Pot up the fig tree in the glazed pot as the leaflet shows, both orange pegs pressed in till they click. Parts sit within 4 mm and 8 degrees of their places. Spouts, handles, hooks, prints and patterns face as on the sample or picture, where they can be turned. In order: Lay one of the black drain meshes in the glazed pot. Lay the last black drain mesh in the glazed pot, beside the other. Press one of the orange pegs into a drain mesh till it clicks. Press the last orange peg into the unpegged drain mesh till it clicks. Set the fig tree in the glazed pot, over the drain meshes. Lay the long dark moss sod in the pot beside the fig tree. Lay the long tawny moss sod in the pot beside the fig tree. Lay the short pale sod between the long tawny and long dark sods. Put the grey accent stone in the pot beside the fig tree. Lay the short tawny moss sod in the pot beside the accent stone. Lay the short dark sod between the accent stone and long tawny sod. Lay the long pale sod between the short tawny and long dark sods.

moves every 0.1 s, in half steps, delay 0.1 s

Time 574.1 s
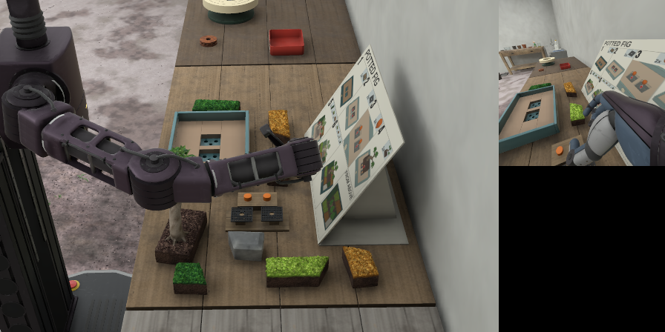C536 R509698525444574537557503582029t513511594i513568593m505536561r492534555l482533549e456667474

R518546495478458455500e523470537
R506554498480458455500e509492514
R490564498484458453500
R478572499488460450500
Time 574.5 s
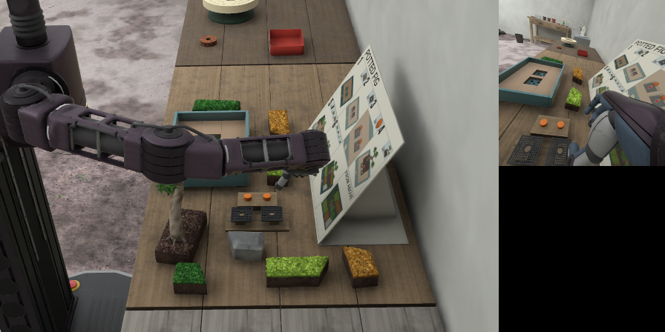C536 R513708524463592511532501595034t512507593i512571594m505536562r492533555l482533550e461659481

R470572499492464452500
R470566501494468458500
R476550501497476468500
R482534503499484478500
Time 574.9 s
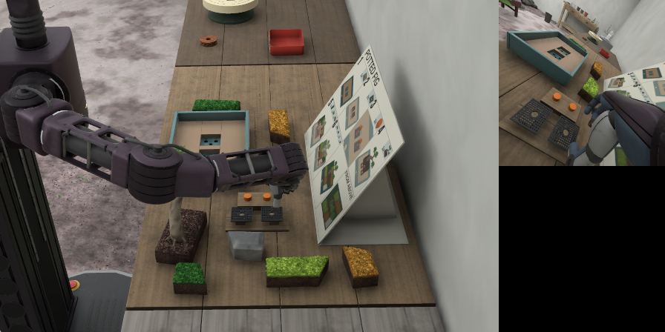C536 R509722523492600500508501600034t512507593i512571594m505536562r492533555l482533550e456663473

R490518502502492488500
R494508500500496494500
hold
hold
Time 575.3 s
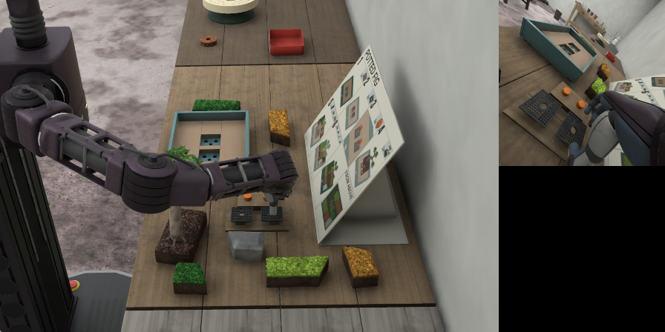C536 R508726523500600500502500600034t512507593i512571594m505536562r492533555l482533550e454666470

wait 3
R498498504
hold
R496498504
hold
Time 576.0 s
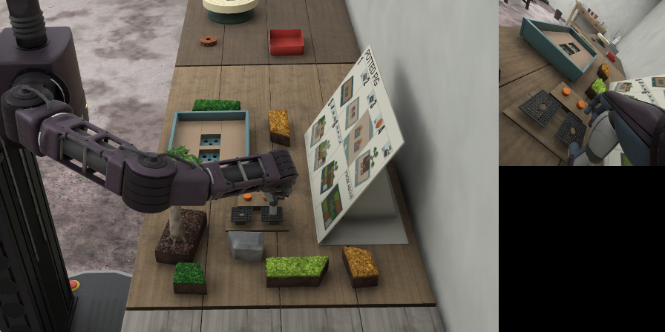C536 R508726523500600500502500600034t512507593i512571594m505536562r492533555l482533550e454665470

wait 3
R500502502
R500508502e500498502
R498512502
R498514500
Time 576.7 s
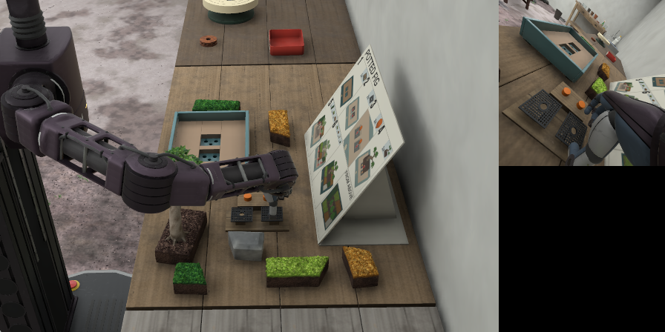C536 R508727523500600500502500600034t512507593i512571594m505536562r492533555l482533550e454666470

R498518502
R498516502
R498514502
R498510500
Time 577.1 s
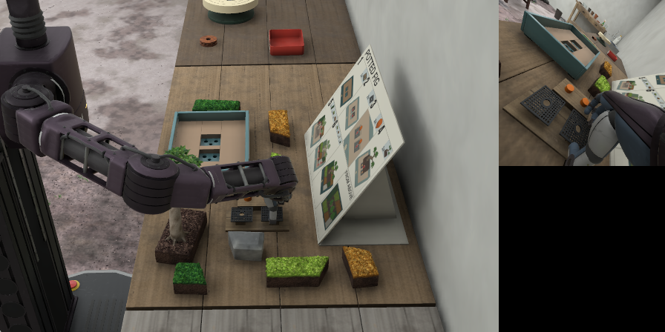C536 R508730523500600500502500600034t512507593i512571594m505536562r492533555l482533550e454667470

hold
hold
Rt501505498i501495498
R498504500t501506498
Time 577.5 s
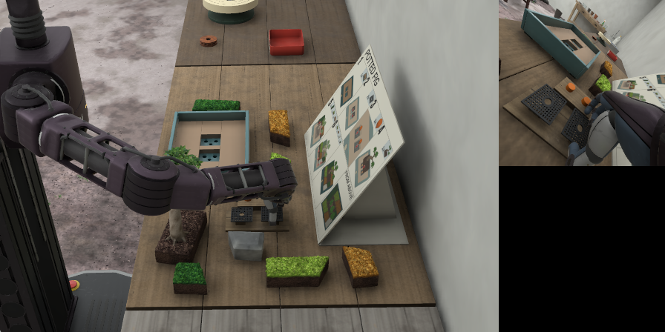C536 R508731523500600500502500600034t512507593i512571593m505536562r492533555l482533550e454668471

hold
Rt500503499i500499500
Rt500504499i500497499r500500499l501500499
Rt500505499i501495499m500500497r500500497l501500498
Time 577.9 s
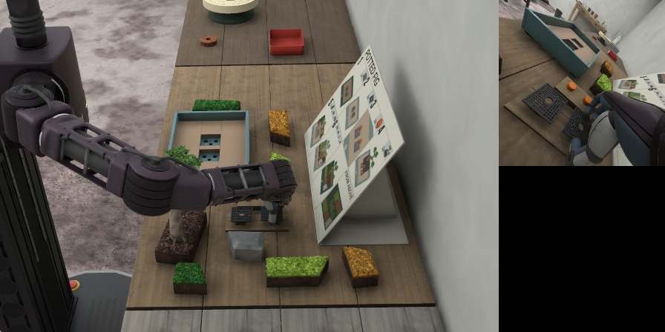C536 R507731523500600500502500600027t513512591i513567591m505536562r492533555l482533550e454668471

hold
Rl500500498
Rm500500497r500500498l500500498
Ri500495499r500500498
hold
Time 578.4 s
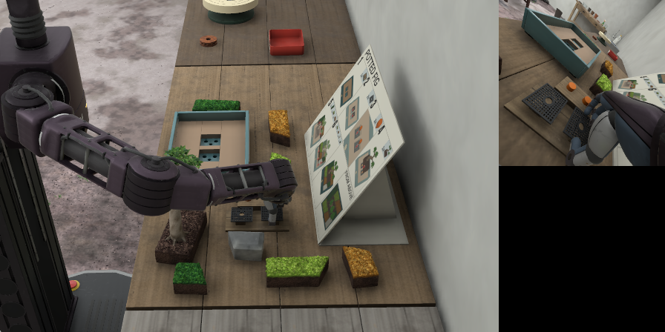C536 R508731523500600500502500600027t513513591i513567591m505536558r492533552l482533547e454668471

Rm500500497r500500498l500501498
R500498502
R500496502
R500488504
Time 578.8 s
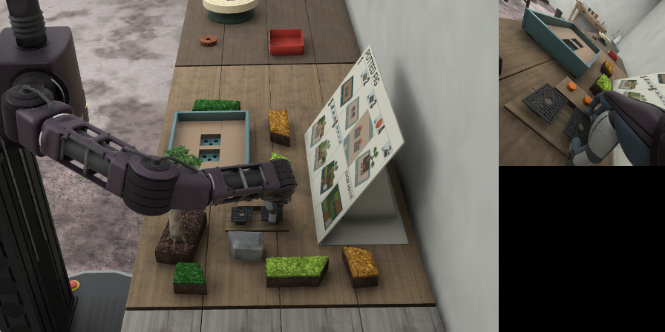C536 R508731523500600500502500600027t513513591i513567591m505537555r492533550l482534545e454668471

R502478506500498500500m500501499r500501499l500501499
R511466514500496500500
R523456525500494500500
R538444541500490498500
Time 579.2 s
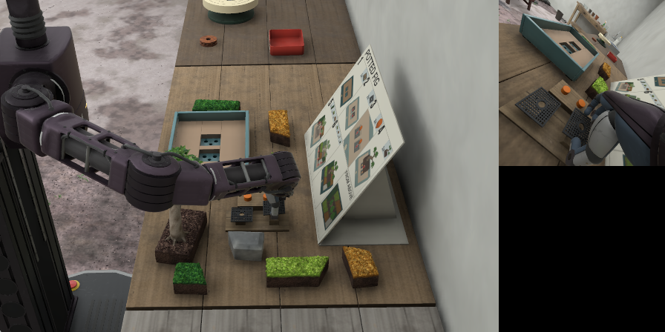C536 R509727524500600500500500600027t513513591i513567591m505537554r492534549l482535544e455666471

R552434554500486498500r500501499
R560432562500484498500
R565430566500482498500
R550432564500484498500
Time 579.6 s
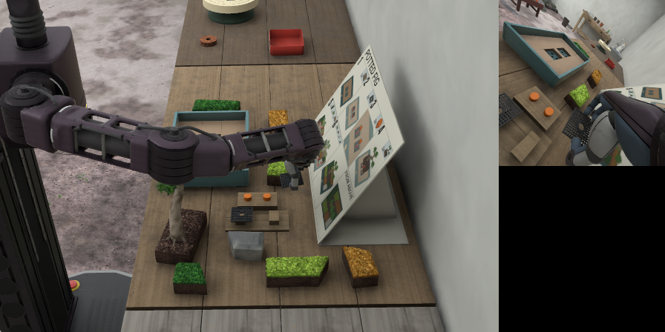C536 R520714535501600500490500600027t513513591i513567591m505538554r492535548l482535544e463663485

R526434559500488500500
R504434550500494500500
R480432545e494426498
R453432540502502500500e484412453
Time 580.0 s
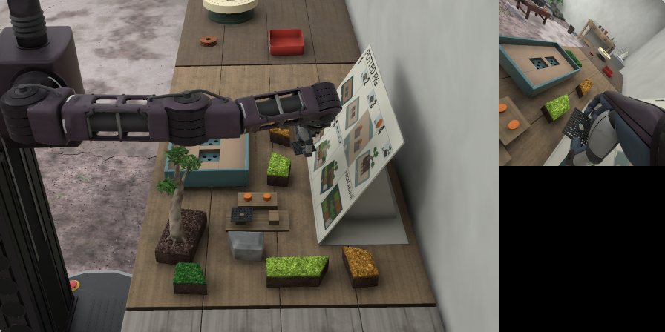C536 R525700546501600501483500599027t513513591i513567591m505538554r492535548l482535544e468657506

R431430537502506502500e475418433
R415428539502508502500e471440429
R412422541502508502500
R412426541504508502500
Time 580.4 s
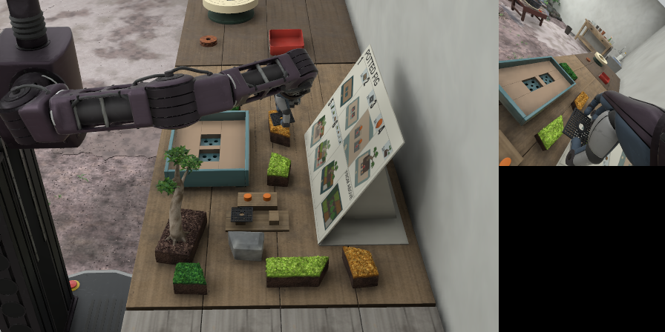C536 R512686554501600501486499599027t513513591i513567591m505538554r492535548l482535544e464641495

R416440541502508502500
R420464541502506502500
R427504539502506502500e483474485
R437540534500506502500e492488492
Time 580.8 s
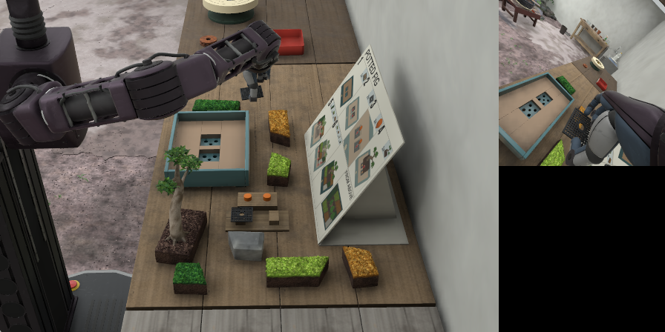C536 R496676562500600502491498600027t513513591i513567591m505538554r492535548l482535544e459631488

R445574532e502504500
R449594532498504500500e510514508
R449606532498506500500e515518517
R451606532e517516529
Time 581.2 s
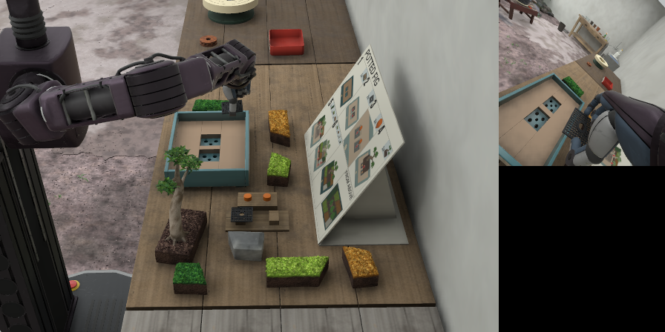C536 R485692568500600501495499600027t513513591i513567591m505538554r492535548l482535544e458630488

R449606532500504500500
R451604530498504498500
R455596528498504498500
R463582525498504498500
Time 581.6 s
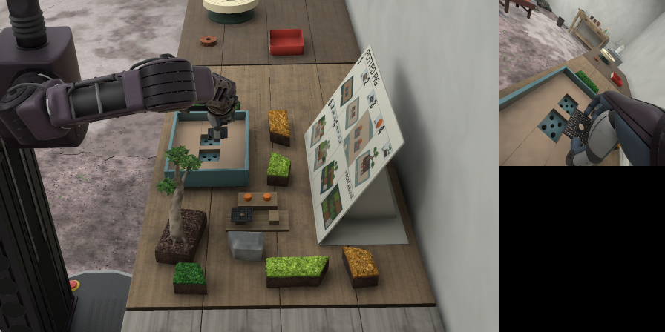C536 R475713574500600500498500600027t513513591i513567591m505538554r492535548l482535544e462633496

R473560519500504500500
R480538513
R490518506
R496506502
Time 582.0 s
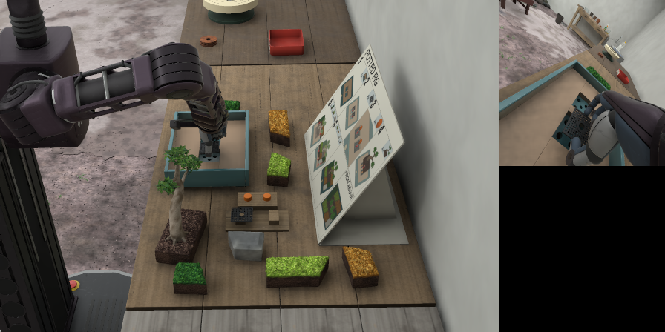C536 R471724577500600500500500600027t513513591i513567591m505538554r492535548l482535544e464633508

hold
hold
R498500502
hold
hold
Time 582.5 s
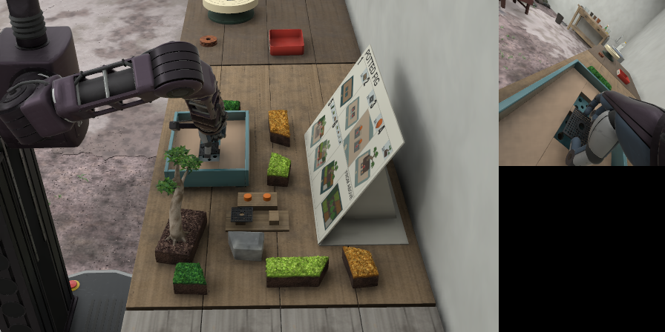C536 R470725578500600500500500600027t513513591i513567591m505538554r492535548l482535544e464633509

hold
R500500500
R500502498
R498506498
R498510498
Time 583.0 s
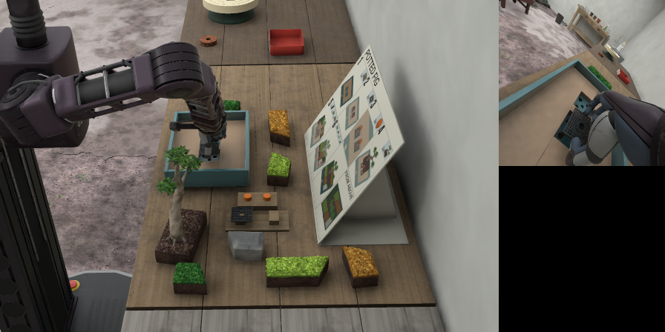C536 R470725577500600500500500600027t513513591i513567591m505538554r492535548l482535544e465633509

R498510498
R498510500
R498508500
hold
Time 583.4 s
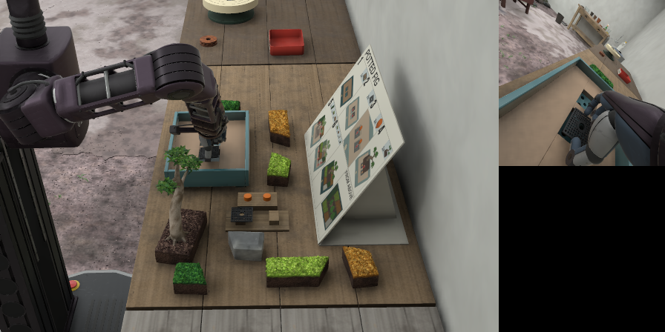C536 R470728577500600500500500600027t513513591i513567591m505538554r492535548l482535544e465634510

R498502502
hold
hold
hold
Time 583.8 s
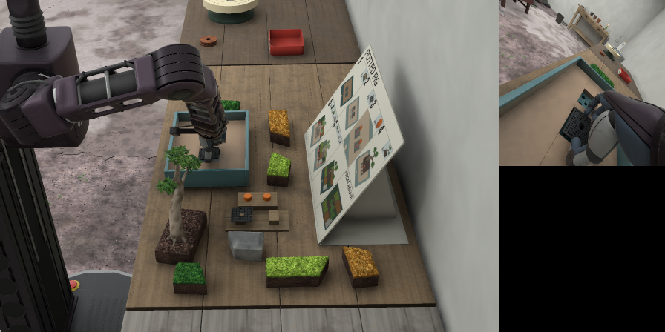C536 R470728577500600500500500600027t513513591i513567591m505538554r492535548l482535544e465635510

Rt499502500i500497500
Rt501500500i500499500
Rt500498500i500502500
Rt501496502i500505503
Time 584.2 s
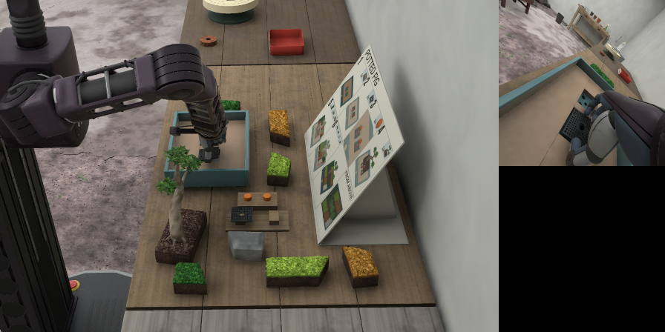C536 R470728577500600500500500600027t513512591i513567591m505538554r492535548l482535544e465635510

Rt499495503m500500501r500500501l500500501
Rm500499504r500498502l500498502
Rm500499506r500499505l500499502
Rm500499506l501498503
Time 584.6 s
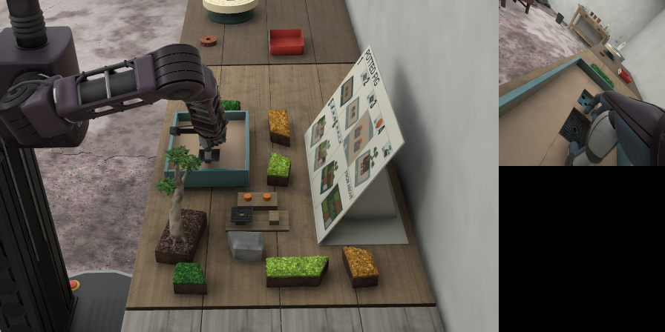C536 R470728577500600500500500600034t513507594i513572594m505537556r492534550l482534545e465635510

R498496500t501499500m500500504r500500503
R498490500t500499500r500500502l501499502
R500482500r500500502
R500474502m500500501l500500501
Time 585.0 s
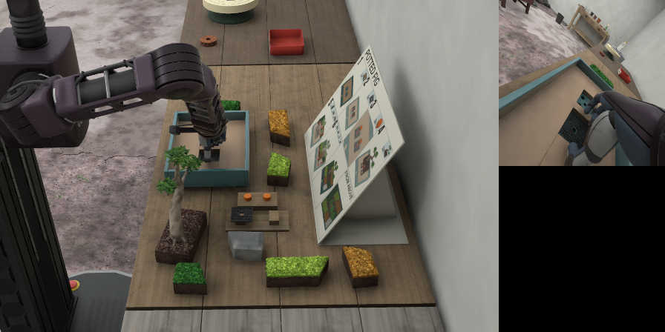C536 R470727577500600500500500600035t513507594i513572594m505536561r492534554l482532548e465634510

R500472502l500500501
R498476502l500500501
R498484502l500500501
hold
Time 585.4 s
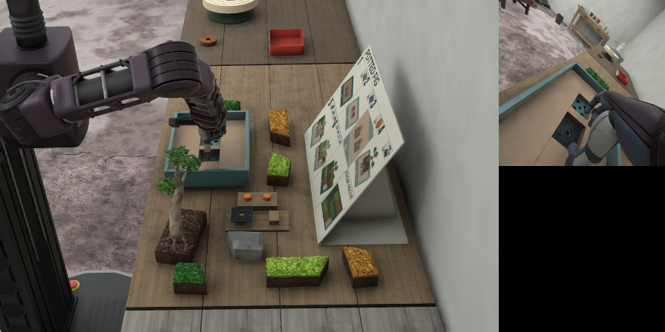C536 R470722577500600500500500600035t513506594i513572594m505536562r492534555l482532549e464632507

hold
hold
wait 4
R506496496t500501499i500499499
R514490487500498500500
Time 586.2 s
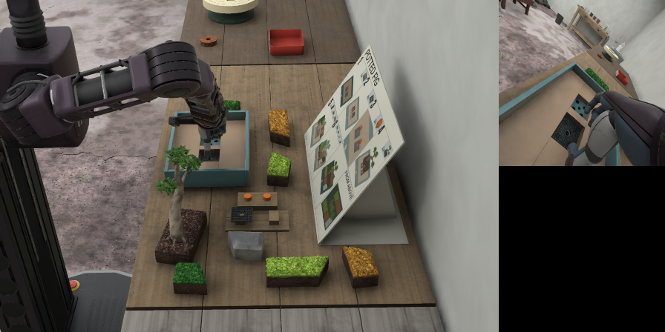C536 R470721577500600500500500600035t513506594i513572594m505536562r492534555l482532550e464632507

R529482471502496502500
R542476456504494502500
R554476436504492502500
R559478424506494502500
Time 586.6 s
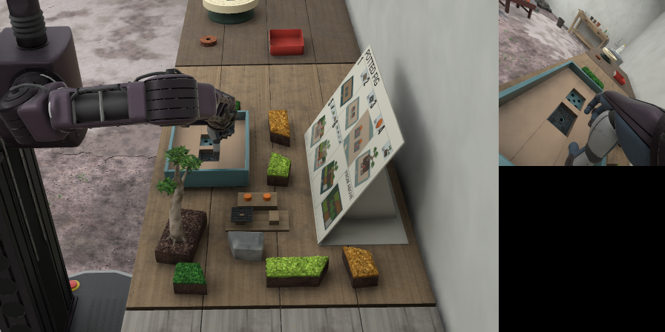C536 R477718570499600502497498600034t513507593i513571593m505536562r492534555l482532550e464640494

R559488414506496502500e473550419
R555496408506498502500e469542429
R546506404506500502500e470538439
R538514402504502500500
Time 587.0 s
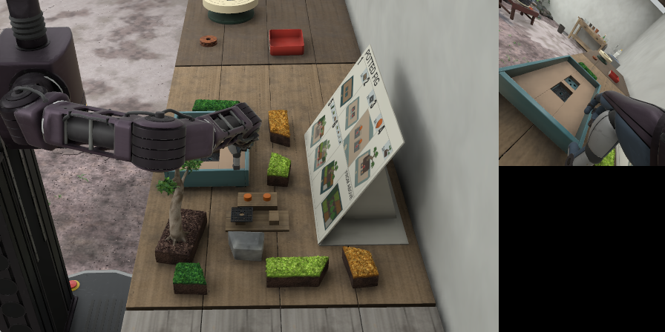C536 R489716552497600507495493600034t513507593i513571593m505536562r492534555l482532550e458650477

R522522405498504498500
R509528410494506498500
R497532418490508496500
R489532430488508496500
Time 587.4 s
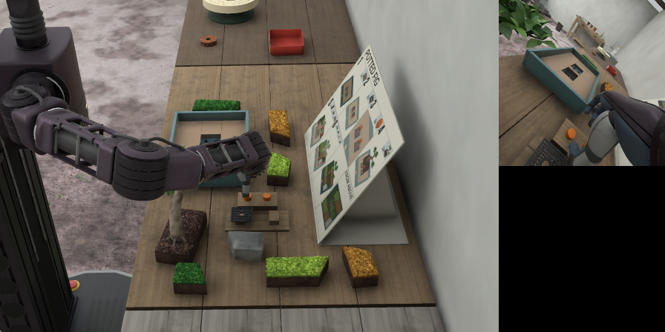C536 R493721533498600506498494600034t513507593i513571593m505536562r492534555l482532550e452656466

R486526452490506498500
R491516472494504498500e488492488
R496508488
hold
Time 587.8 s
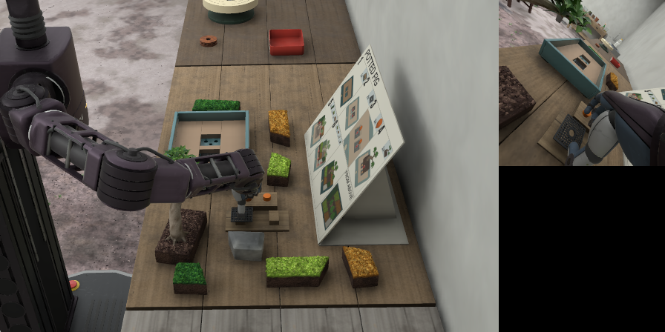C536 R491725523500600500502500600034t513507593i513571593m505536562r492534555l482532550e447657461

hold
hold
hold
R498498502
hold
hold
R498498502
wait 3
R498502500
R498506500
R500514500
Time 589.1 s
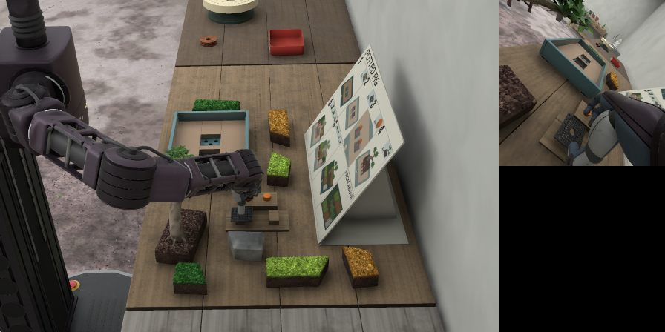C536 R491725523500600500502500600034t513507593i513571593m505536562r492534555l482532550e447656461

R500520500
R498522500
R498520500
R500514502
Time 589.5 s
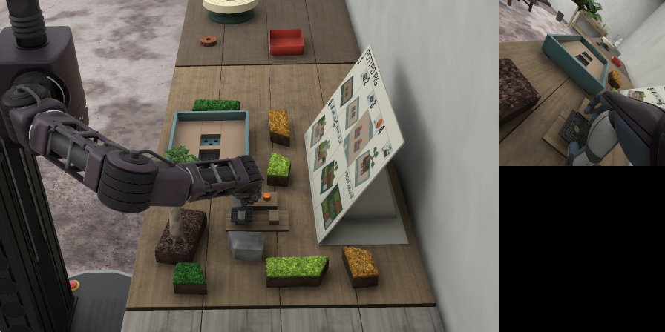C536 R491729523500600500501500600034t513507593i513571593m505536562r492534555l482532550e447659461

R500508502
hold
R498502500i499501501
hold
Ri499502501
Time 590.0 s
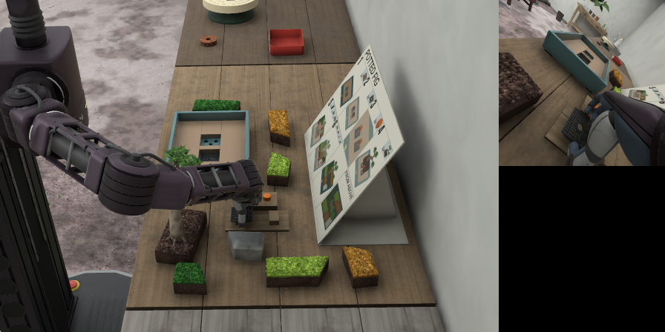C536 R491731523500600500502500600033t513507593i513571593m505536562r492534555l482532550e447660461

hold
Rt500505498i500496499
hold
Rt500505498i501496498
Ri500497499
Rt500503499i501500500
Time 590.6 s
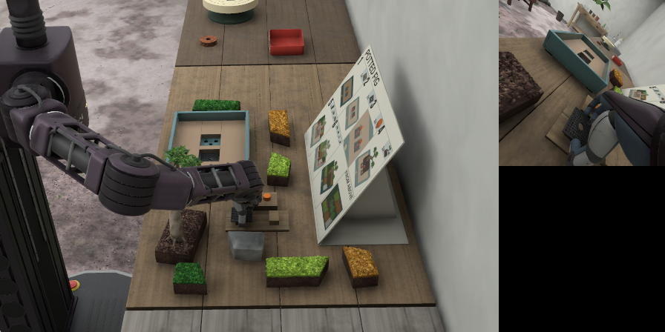C536 R491731522500600500502500600028t513511591i513568592m505536562r492534555l482532550e447660461

Rt500505499i500498500m500500498r500500498l500501498
Rm500500497l501500498
Rt500505500i500496499r500500497l501500498
Rm500500497l500500498
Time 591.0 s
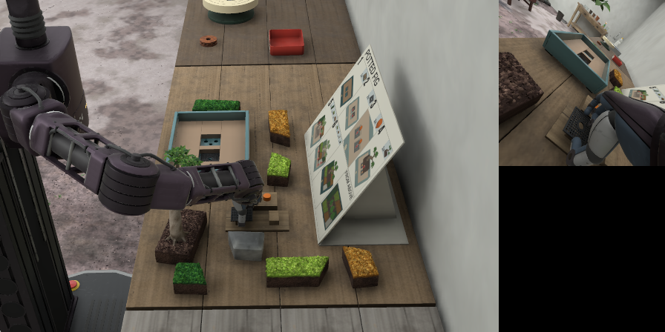C536 R491731522500600500502500600026t513513590i513568592m505536560r492534553l482533548e447660461

Rr500500498l500500498
Rt501505499m500500497r500500498l500500498
hold
Rm500500498r500500498l500501499
hold
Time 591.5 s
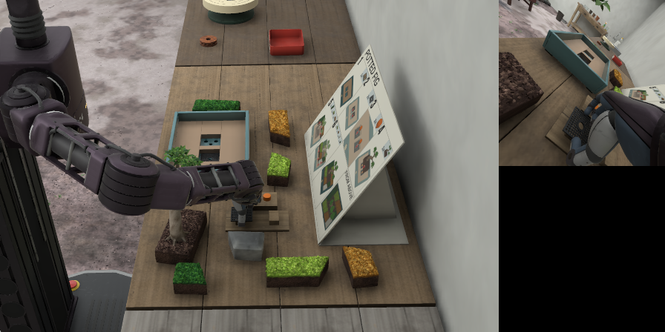C536 R491731522500600500502500600026t513513591i513568592m505536556r492534551l482533545e447660461

R500502502m500501498r500501499l500501499
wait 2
R498498502r499501499l500501499
R498494502
R500486504
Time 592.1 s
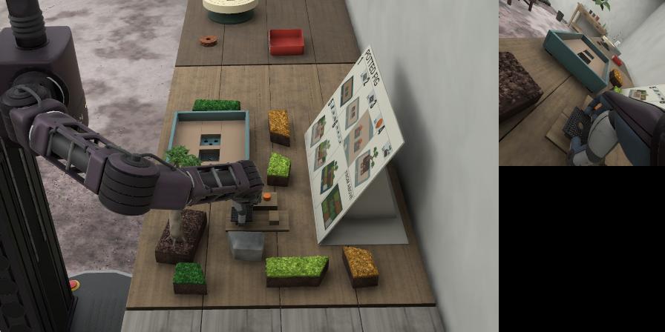C536 R491731522500600500502500600027t514513591i513568591m505537554r492535549l482534544e447660461

R500478508
R501470522
R502464540
R504458562e525468531
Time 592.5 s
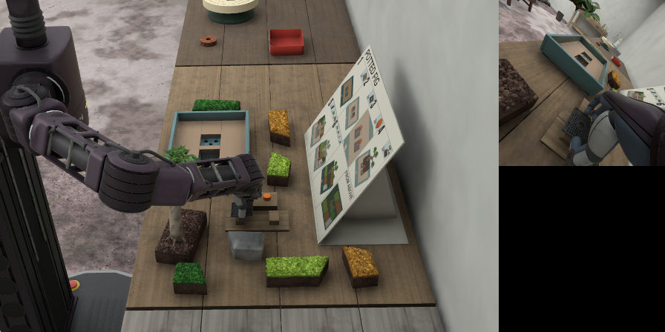C536 R491728523500600500502500600027t514514591i513568592m505537554r491535548l482535543e447658461

R507454580
R505456590
R498462598
R486476599e536472561
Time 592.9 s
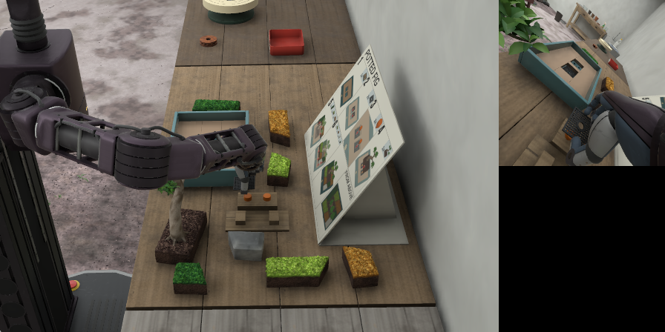C536 R493719538500600500502500600027t514514591i513568592m505537554r491535548l482535543e454652469

R472490599e532468563
R460504598500502500500
R450514598500504500500
R446520596
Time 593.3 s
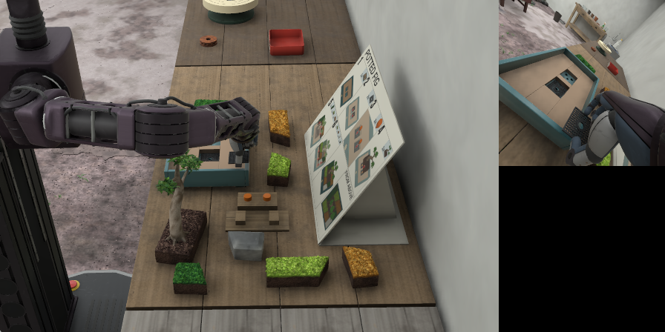C536 R488717558500600500502500600027t514514591i513568592m505537554r491535548l482535543e461646483

R446522596
R450522598
R452522598500498500500e516490601
R457520588500496500500e511508584
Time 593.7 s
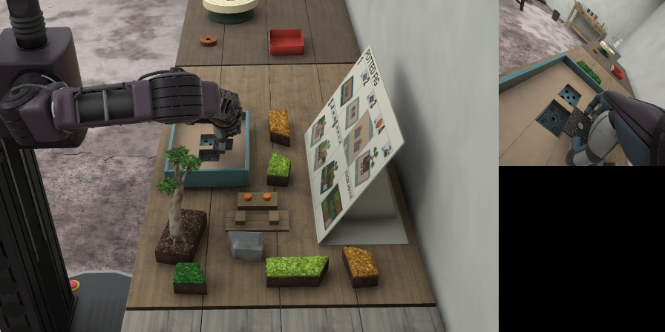C536 R478721577500600499503501600027t514514591i513568592m505537554r491535548l482535543e465640501

R465518573e508520562
R476512551502498500500e505522538
R485506533e503516522
R493502516e502514508
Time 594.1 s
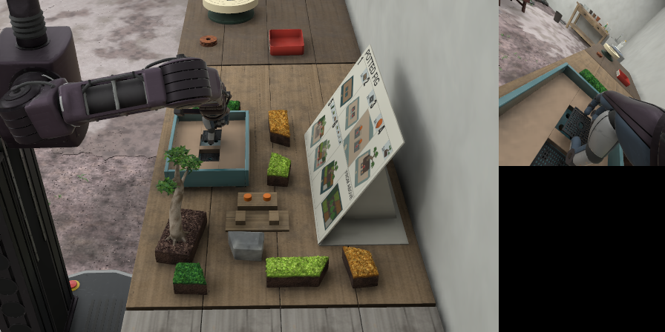C536 R471725592500600499501501600027t514514591i513568592m505537554r491535548l482535543e467643515

R496500508e502512498
R498500502
hold
Rt499504499i501495499
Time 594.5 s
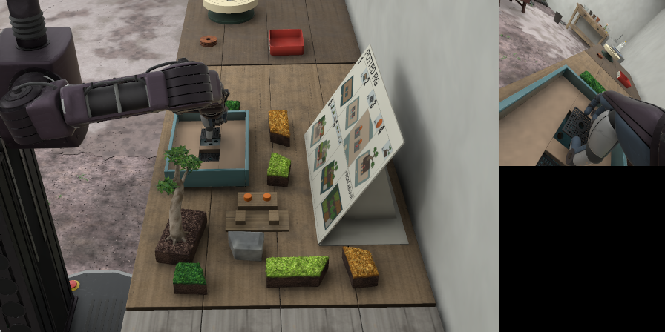C536 R470725595500600500501500600027t514514591i513568592m505537554r491535548l482535543e468646516

hold
hold
R498502500500498498500
R500504498e504518488
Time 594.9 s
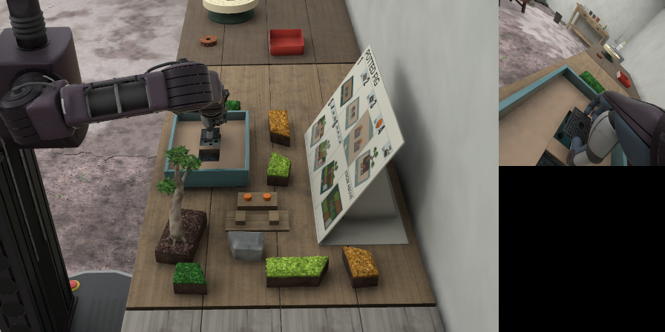C536 R470725595500600500501500600027t513514590i513568592m505537554r491535548l482535543e468646516

R498506498500496500500e504522488
R500508496e503528486
R498510498e502522488
R500508498500498500500e502522490
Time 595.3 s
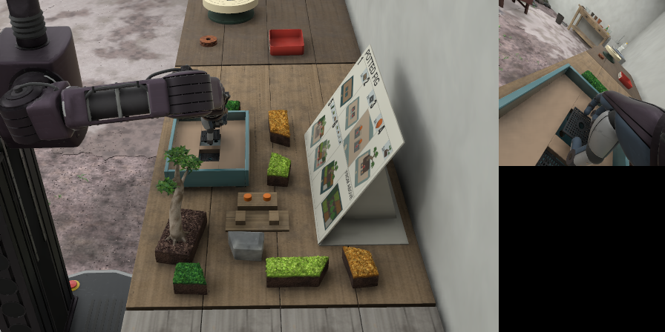C536 R470726594500600500499500600027t513514590i513568592m505537554r491535548l482535543e468649514

R498506498e502520492
R498504500e502520494
hold
hold
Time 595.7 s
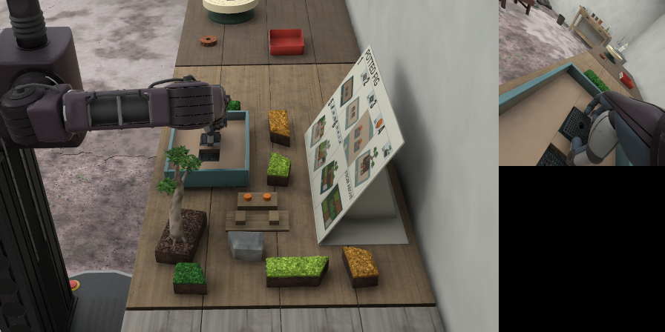C536 R471728593500600500498500600027t513514590i513568592m505537554r491535548l482535543e469653512

hold
Rt500502500i500498500
Rt500501500i500499500
Rt500498500i500502501
Rt500495502i500505504
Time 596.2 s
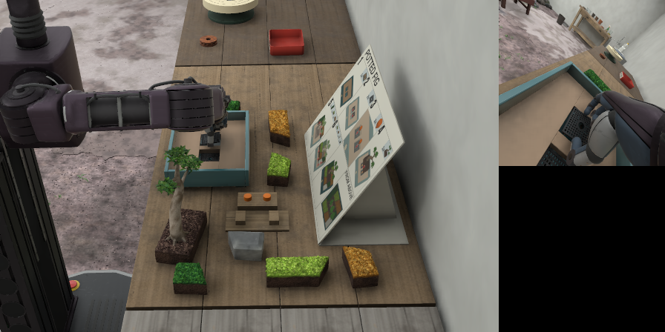C536 R471728593500600500498500600027t513513591i513568592m505537554r491535548l482535543e469654511

Rt500494503i500504503m500500501r500500501l500500501
Ri500502501m500499504r500498502l500500502
Rm500500505r500498503l500498504
Rm500500505r500498503
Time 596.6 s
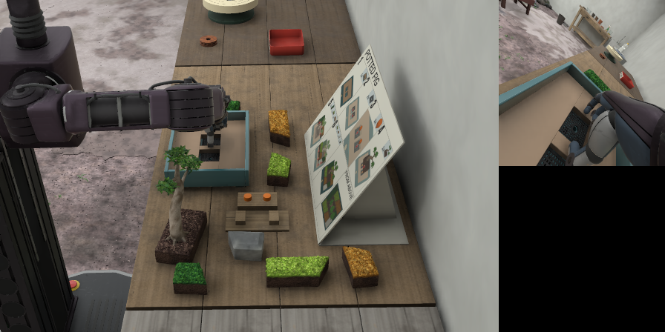C536 R471728593500600500498500600033t513509593i513572595m505537555r491535549l482535544e469654511

R498496500t500499500m500500504r500500502l500500502
R498490500r500500502l500500501
R498482502m500500502l501500501
R498474502r500500502l500500501
